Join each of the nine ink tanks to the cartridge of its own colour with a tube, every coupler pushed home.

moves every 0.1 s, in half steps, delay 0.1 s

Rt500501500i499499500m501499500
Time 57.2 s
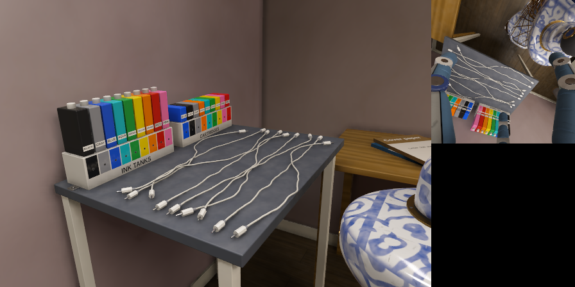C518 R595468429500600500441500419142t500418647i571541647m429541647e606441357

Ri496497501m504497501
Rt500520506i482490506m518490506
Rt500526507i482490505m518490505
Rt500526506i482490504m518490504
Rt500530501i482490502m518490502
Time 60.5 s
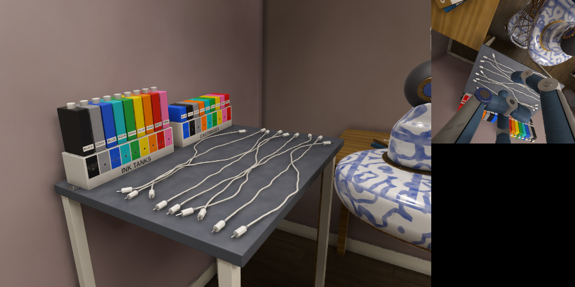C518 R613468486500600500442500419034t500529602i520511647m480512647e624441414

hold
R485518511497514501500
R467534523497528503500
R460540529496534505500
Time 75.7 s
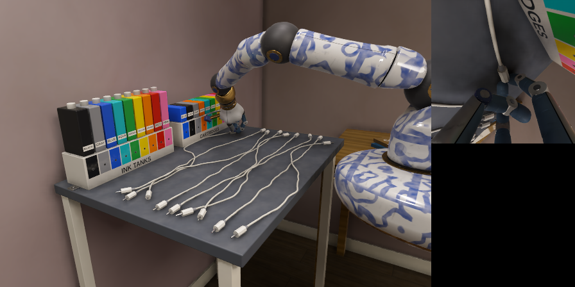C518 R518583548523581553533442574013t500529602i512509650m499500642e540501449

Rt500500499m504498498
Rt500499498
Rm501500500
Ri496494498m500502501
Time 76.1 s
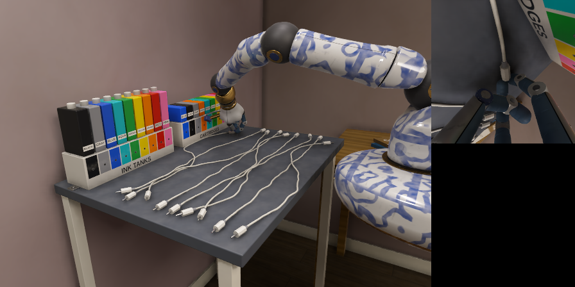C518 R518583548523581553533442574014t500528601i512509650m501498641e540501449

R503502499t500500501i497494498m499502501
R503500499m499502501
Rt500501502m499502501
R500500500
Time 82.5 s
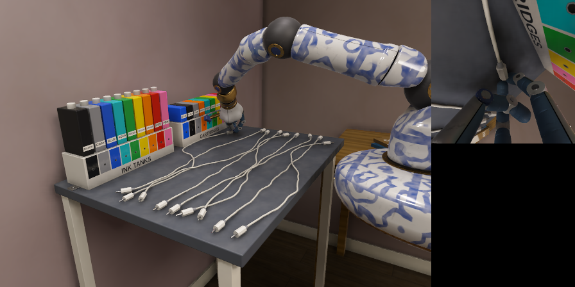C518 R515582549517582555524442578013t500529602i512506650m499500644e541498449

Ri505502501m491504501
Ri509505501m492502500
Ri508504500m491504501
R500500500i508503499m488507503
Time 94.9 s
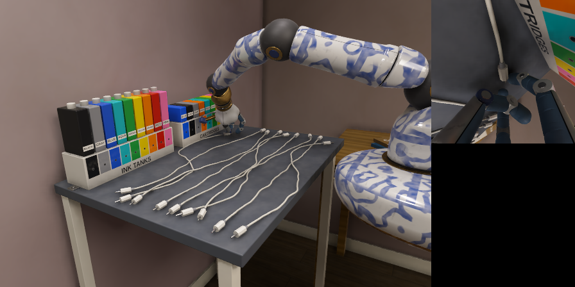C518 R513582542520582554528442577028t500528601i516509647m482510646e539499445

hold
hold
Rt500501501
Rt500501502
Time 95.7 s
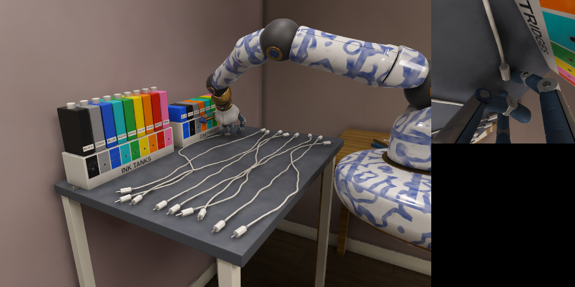C518 R513582542520582554528442577033t500529602i520511647m480511647e539498445

R500444500
R500440500
R500446500e506478492
R502456501
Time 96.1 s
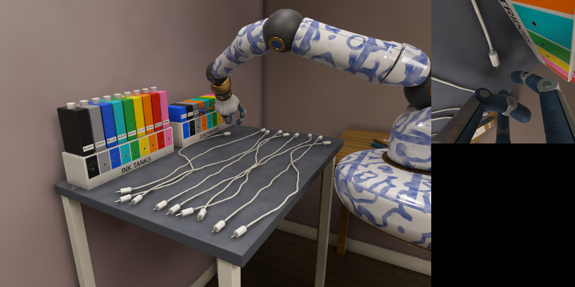C518 R513572542520582554528442577033t500528602i520511647m480511647e541493444

R500476500
R500492500
hold
hold
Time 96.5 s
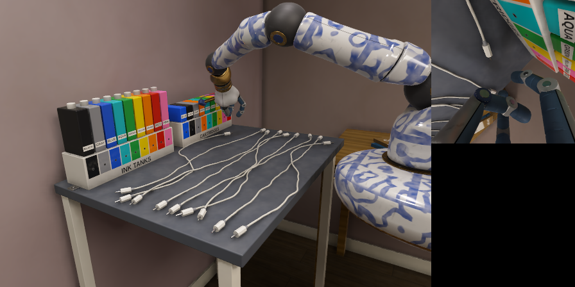C518 R513566542520582554528442577033t500529602i520511647m480511647e541491443

R502500501497486501500
R502502501497470501500
R503502499496462500500
R501504498496462500500
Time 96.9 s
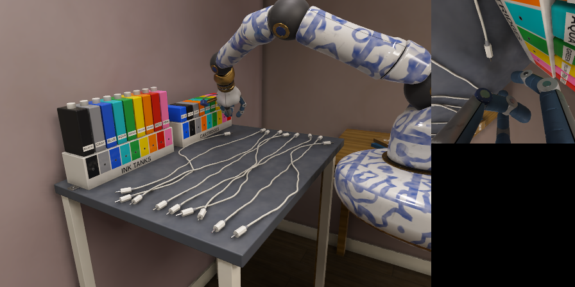C518 R513567542511583555514444582033t500529602i520511647m480511647e544485443

R500502500496464500500
R502502501496464500500
R502502501496462500500
R502502501496462500500
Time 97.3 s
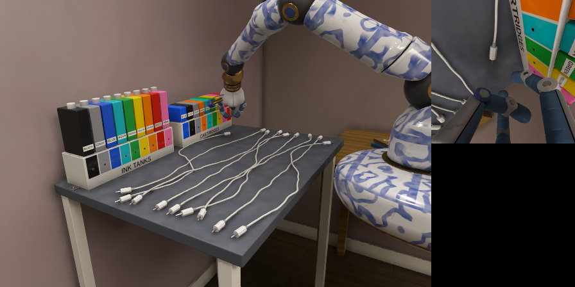C518 R512567542498584554494446584033t500529602i520511647m480511647e549479445

R502502501494462500500
R500502500494464500500
R499502502496464500500
R499502502496462500500
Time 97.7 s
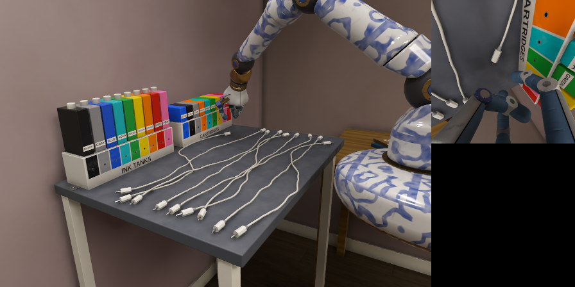C518 R512568542482586548468449580033t500529602i520511647m480511647e560472454

R501502503494462500500
R501502503494462498500
R499502502496462498500
R499502502496462498500
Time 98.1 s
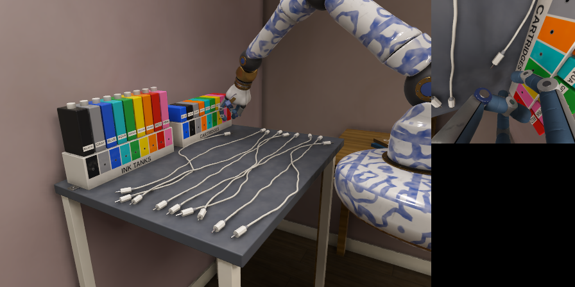C518 R511569543472588538446452569033t500528602i520511647m480511647e570471463

R499502502496464498500
R498502504496464498500
R498502504496462498500
R499502502497462497500
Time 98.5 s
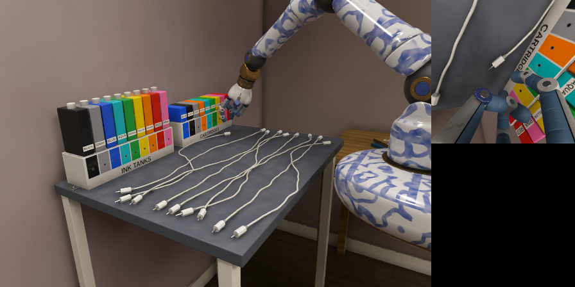C518 R511569543465589529430454556033t500529602i520511647m480511647e577472470

R499502502497462497500
R498502504497462497500
R498502504497462497500
R497502503497464497500
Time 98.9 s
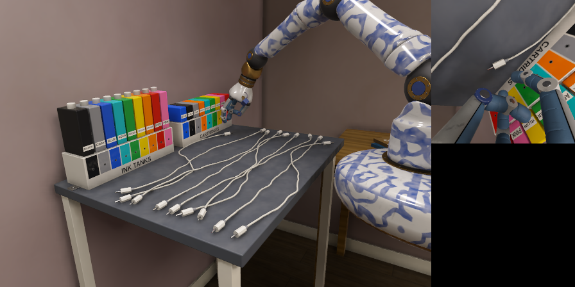C518 R511570543461591515415458532033t500528602i520511647m480511647e583478478

R497502501499464497500
R499504502499462497500
R497502501499462497500
R497502503500464496500
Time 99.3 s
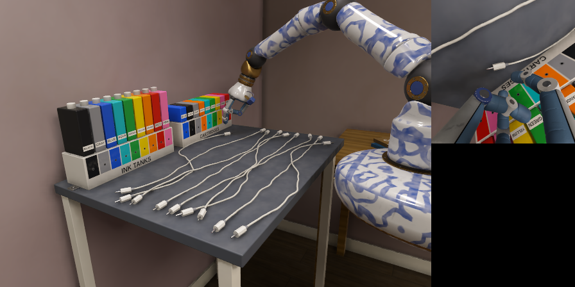C518 R510570543461592504408461507033t500529602i520511647m480511647e585484484

R497502503500464496500
R497502503500462496500
R497504503500462496500
R496502500500464496500
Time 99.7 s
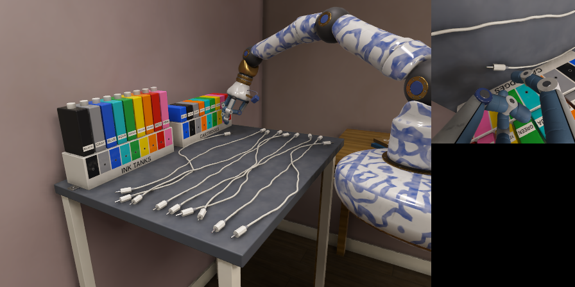C518 R510571544465593493409464482033t500529602i520511647m480511647e582493487

R497502503502464496500
R497502503502466496500
R497504501501478498500
hold
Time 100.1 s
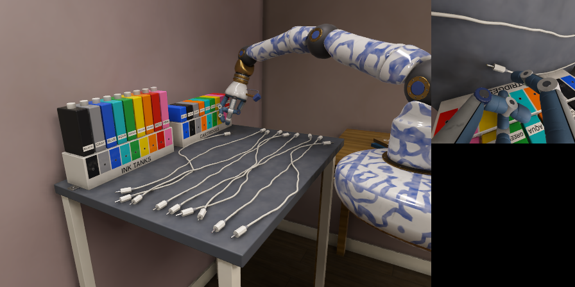C518 R509571544469594486414466461033t500529602i520511647m480511647e577503488

hold
hold
hold
R500498500
hold
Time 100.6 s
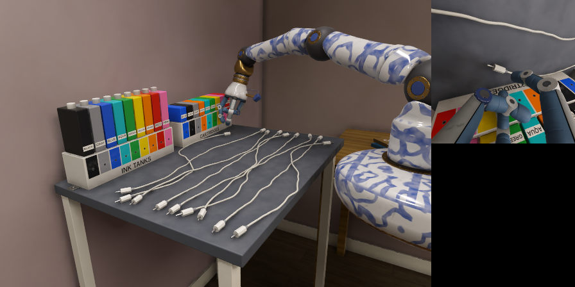C518 R509571544469594486414466461033t500529602i520511647m480511647e577503488

R498496499
hold
hold
hold
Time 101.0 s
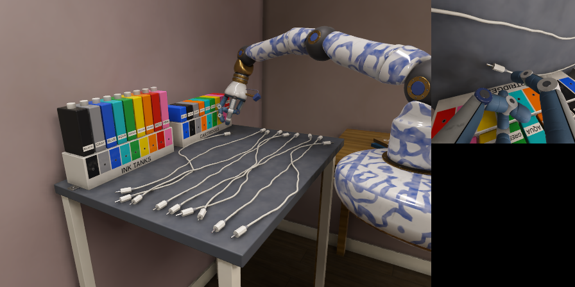C518 R509571544469594486414466461033t500528602i520511647m480511647e577503488

R503526499498500504500
R503552499498500506500
R502554501498502506500
R502542501
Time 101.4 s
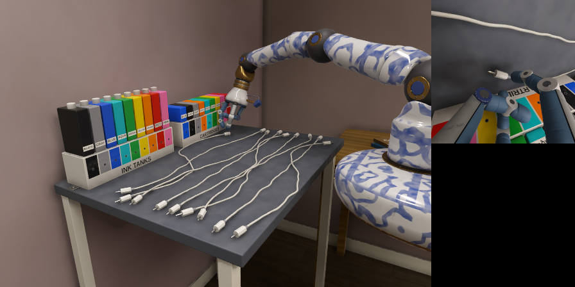C518 R509579544466593485415463462033t500529602i520511647m480511647e579506490

R502524501
hold
hold
hold
Ri491495499m508495500
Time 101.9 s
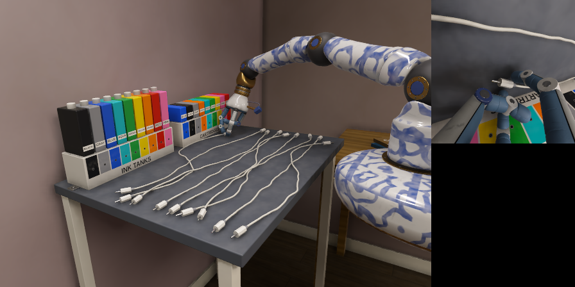C518 R509582544466593485415463462033t500529602i520511647m480511647e579507490

hold
Ri491495499m509495500
Ri490494497m510494497
Ri489494497m511494496
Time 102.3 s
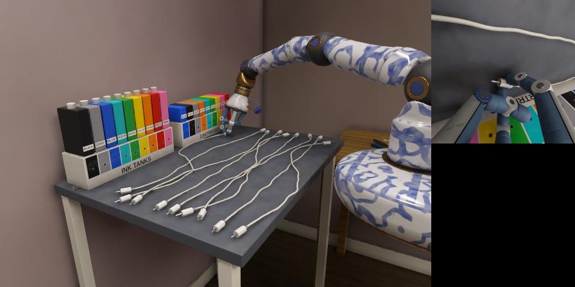C518 R509582544466593485415463462021t500528602i512506647m488506647e579507490

Ri488495496m512494495
Ri487497495
Rm512497495
Rt500499498i488498495
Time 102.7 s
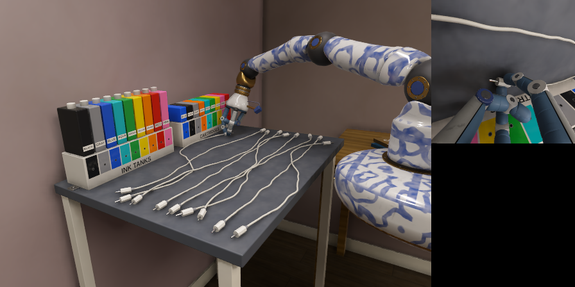C518 R509582544466593485415463462018t500528601i511503647m488504647e579507490

hold
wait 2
R521496496502494494500
R543488496505488489500
R556486501505484487500
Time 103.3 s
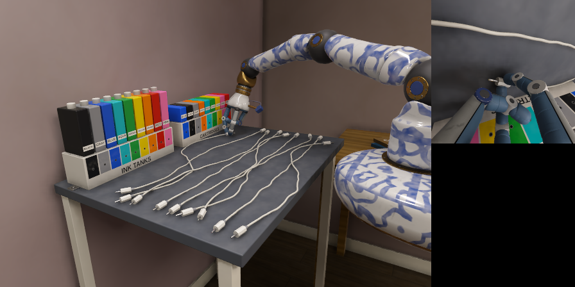C518 R514581543470594485416467458018t500528600i510503647m488504647e581503490

R556488510508482486500
R555494518508480486500
R552498526508480486500
R549502533508482486500
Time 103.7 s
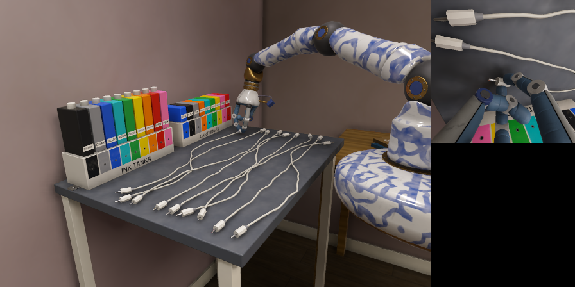C518 R526579547481597488420477445018t500527600i510503647m488504647e583501490

R545504538510484487500
R537504537509486489500
R526506532506488492500
R511504520504492495500
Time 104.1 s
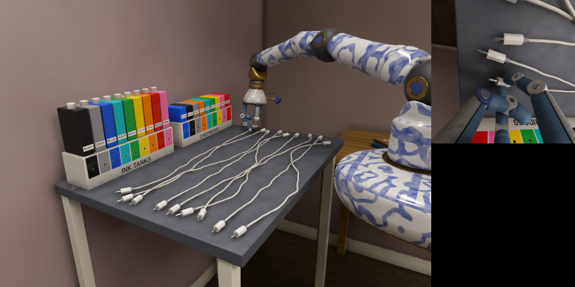C518 R534580555490599491425487436018t500528600i510503647m488504647e582507491

R504502506
hold
hold
hold
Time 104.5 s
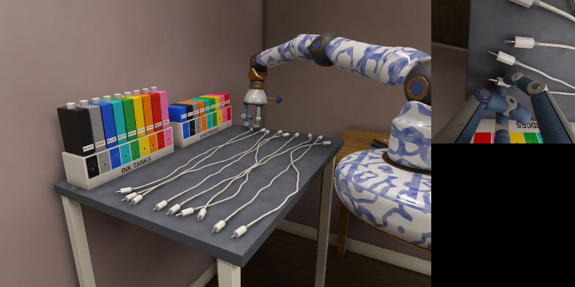C518 R535580555491599492425488434018t500528600i510503647m488504648e582507491

hold
hold
Rt500500499i507504500m493504500
Rm493504499
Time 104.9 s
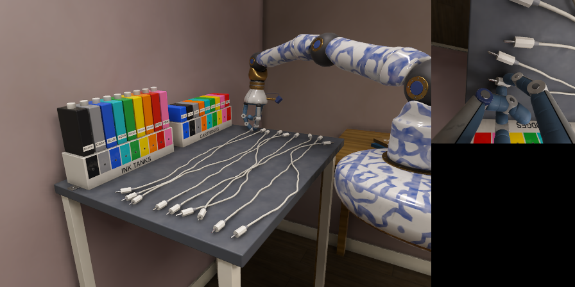C518 R535581556491599492425488435019t500527600i511503647m487504647e582507491

Ri507504499m493504499
Rt500500501i508505500m493505500
Ri505505500m497504500
Ri502504500m499503500
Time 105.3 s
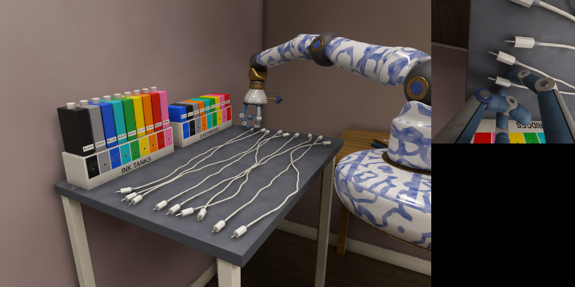C518 R535581556491599492425488435032t500528600i520509647m479510647e582507491

Rt500501502i500502500
Rm501501500
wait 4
R502500501
hold
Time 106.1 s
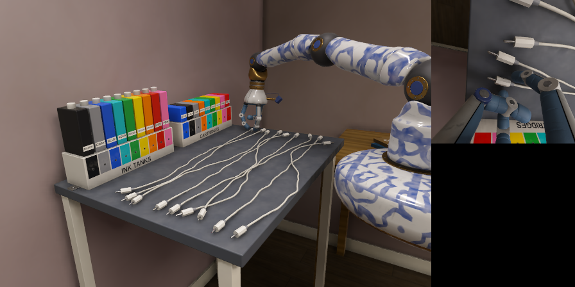C518 R535581556491599492425488435033t500529602i520511647m480512647e582507491

R500500500
hold
hold
R500490500499516502500
R500480500497530503500
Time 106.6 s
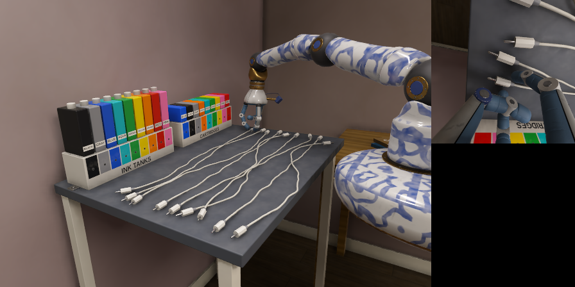C518 R534580556490599492423488438033t500529602i520511647m480512647e582507491

R502480501496536505500
R500486500498538506500
R503488499498540506500
R503486499498540506500
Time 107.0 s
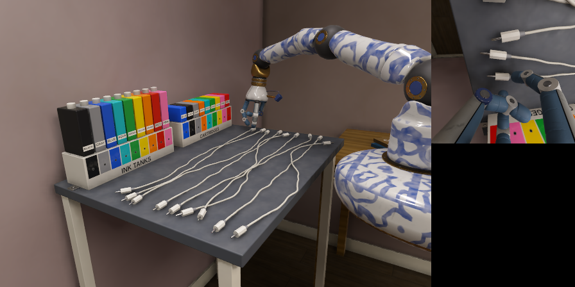C518 R535577556485599494409484462033t500529602i520511647m480512647e585500491

R500486500498538506500
R500488500498538506500
R503488499500538506500
R501486498500538506500
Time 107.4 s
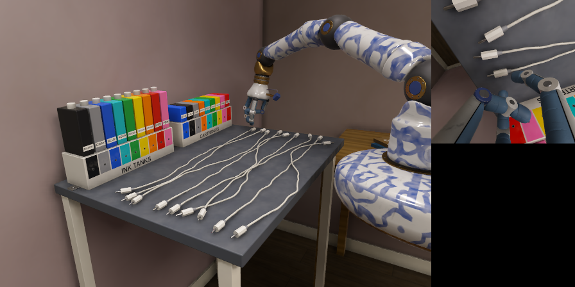C518 R534574556480598497403480486033t500529602i520511647m480512647e588496490

R501486498500538506500
R501488498500538506500
R501490498501538507500
R501488498501538507500
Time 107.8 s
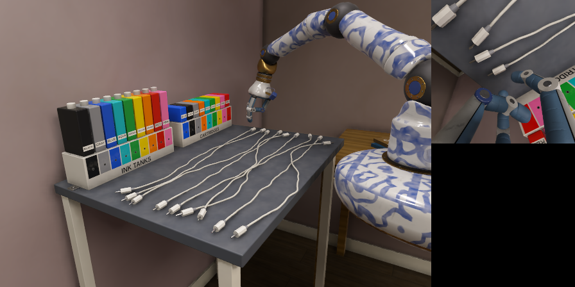C518 R535572556475597504404475514033t500529602i520511647m480512647e590488487

R499488497502538505500
R501488498502538505500
R499488497502538505500
R501488498502538505500
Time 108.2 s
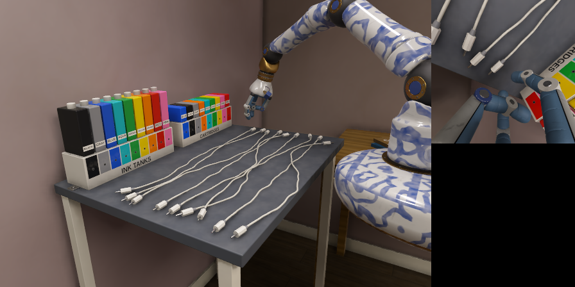C518 R534569555473595514415470543033t500529602i520511647m480512647e590479482

R499488497502538505500
R499488497503538503500
R498488499505538504500
R498486499505538504500
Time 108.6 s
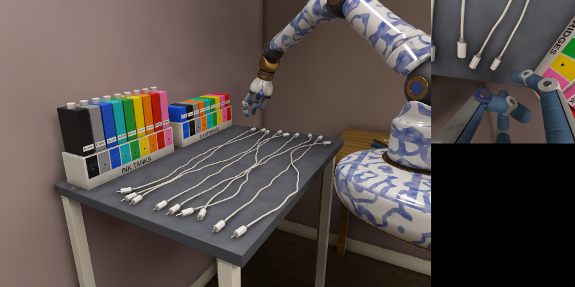C518 R534567555475594523431466564033t500529602i520511647m480512647e587474477

R499488497505538504500
R499488497506538502500
R497488497506538502500
R497488497506538502500
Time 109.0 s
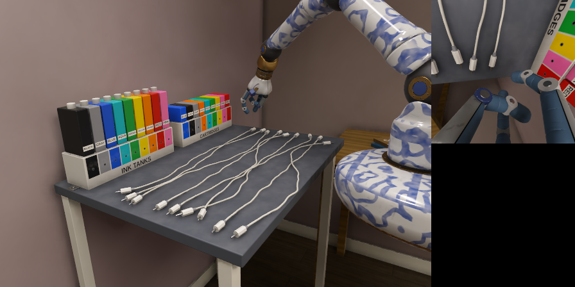C518 R534564555480592533453461579033t500529602i520511647m480512647e582470471

R497490497506538502500
R496488498506538502500
R497488497506538500500
R495490496506540500500
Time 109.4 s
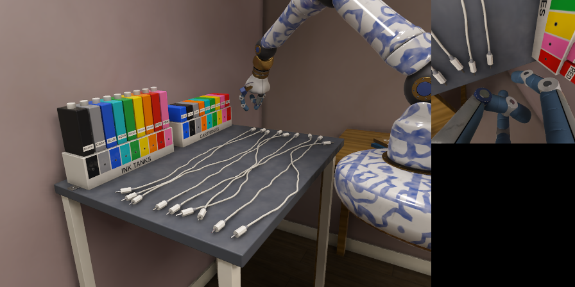C518 R534562555488591540474458587033t500529602i520511647m480512647e576469466

R493490495506540500500
R493490495507538499500
R492494492507538499500
R490498494507538499500
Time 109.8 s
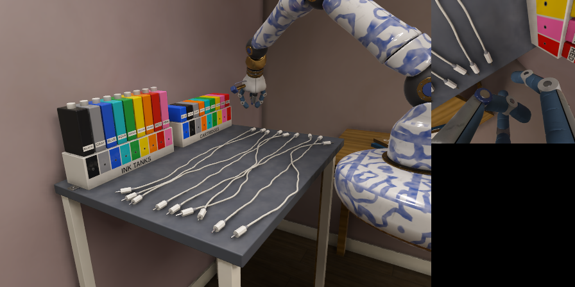C518 R533560554500589546500454589033t500529602i520511647m480512647e567470460

R490502494505540498500
R492506494505540498500
R493510495507538499500
R494512498507538499500
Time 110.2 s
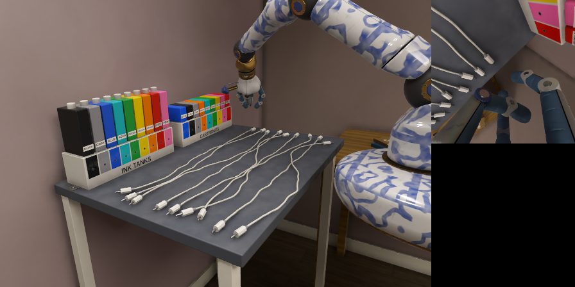C518 R531561552516586548528450582033t500529602i520511647m480512647e555478455

R496512498506538496500
R498512499506538496500
R496512498506538496500
R497514501504538495500
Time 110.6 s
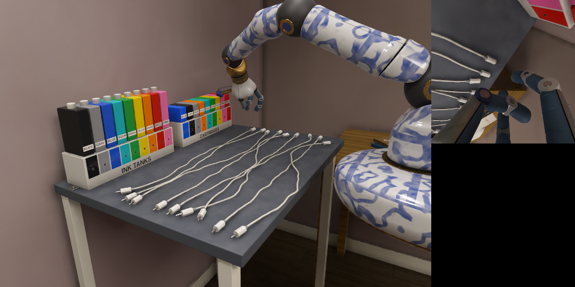C518 R531563552529584545546446571033t500529602i520511647m480512647e550486455

R497518501504538495500
R499518502503536497500
R500512500503522499500
hold
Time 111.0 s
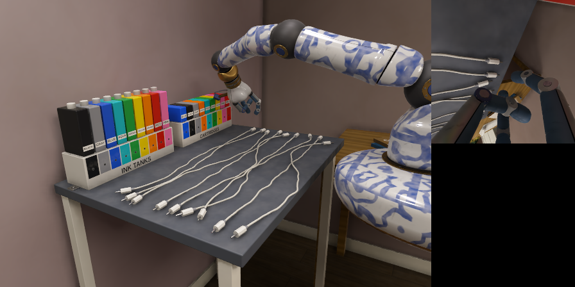C518 R531566552543582538561443555033t500529602i520511647m480512647e547499460

R500498500
hold
hold
R504524502500488500500
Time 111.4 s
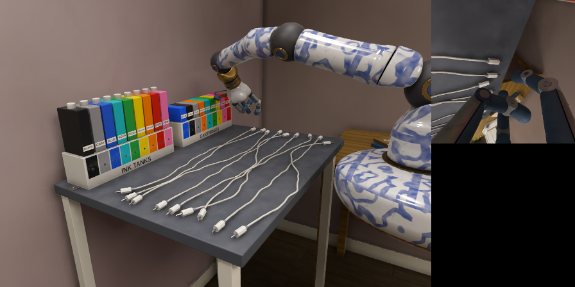C518 R531566552543582538562443554033t500529602i520511647m480512647e547501462

R507546503500478500500
R506558502500476500500
R506558502500480500500
R504550502500488500500
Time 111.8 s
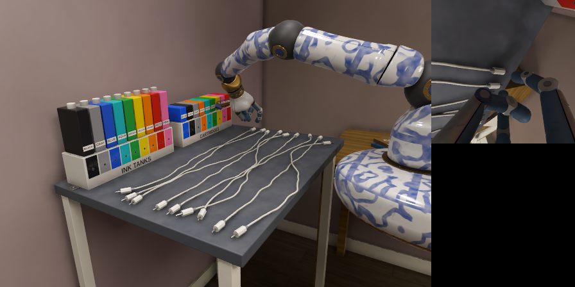C518 R532578553537582544553443563033t500528602i520511647m480512647e546500458

R502538501
R500520500
hold
R500500500
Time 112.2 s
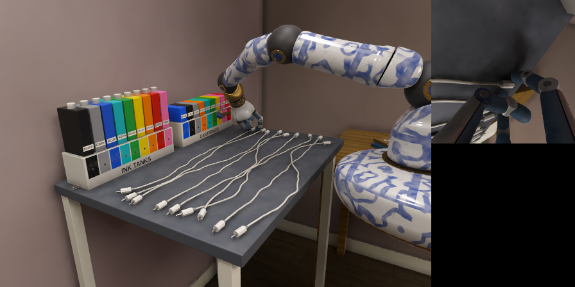C518 R532583553536582544552443564033t500529602i520511647m480512647e545502459

hold
Ri492496500m508495500
hold
Ri491495499m509495499
